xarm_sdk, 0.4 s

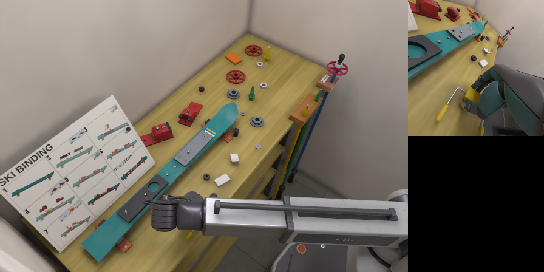R 654 110 39, 0 0 -100, -30 -95 0, 25, tips 16 24 122, 24 64 123, 6 64 123, -8 28 67, -17 30 59. Base. Camera 456 515 1019, 21 -58 -79, -94 -35 0
arm.set_servo_cartesian([654.1, 110.0, 39.3, -179.9, -0.2, -17.4])
arm.set_gripper_position(229)
arm.move_thumb(15.5, 23.6, 121.9)
arm.move_index(23.6, 63.6, 122.9)
arm.move_middle(6.4, 63.9, 122.6)
arm.move_ring(-7.8, 28.0, 67.1)
arm.move_little(-16.8, 29.8, 58.7)
base.move(0.0, 0.0, 0.0)

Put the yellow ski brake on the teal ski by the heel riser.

arm.set_servo_cartesian([690.1, 96.8, 93.6, -176.6, -6.9, -18.1])
arm.set_gripper_position(97)
arm.move_thumb(17.0, 39.1, 117.3)
arm.move_index(22.5, 55.1, 121.0)
arm.move_middle(5.4, 55.6, 119.6)
arm.move_ring(-7.8, 28.8, 63.6)
arm.move_little(-16.3, 30.6, 57.7)
base.move(-0.1, -0.1, 0.0)
